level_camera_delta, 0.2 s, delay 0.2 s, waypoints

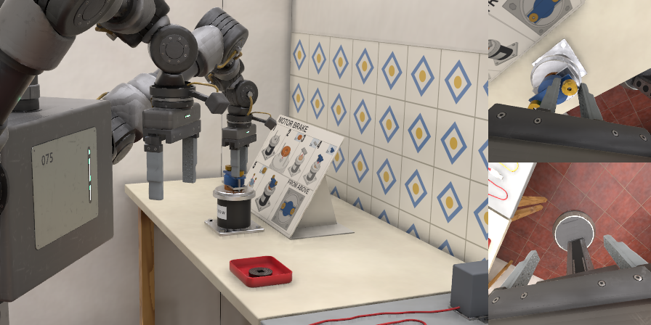R -106 286 1191, 0 100 0, -34 0 -94, 110. L -7 453 2038, 0 100 0, -45 0 -89, 31. Camera 621, 0 21 98, 100 -1 0

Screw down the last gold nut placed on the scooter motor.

R499499500 L500500500500396500500
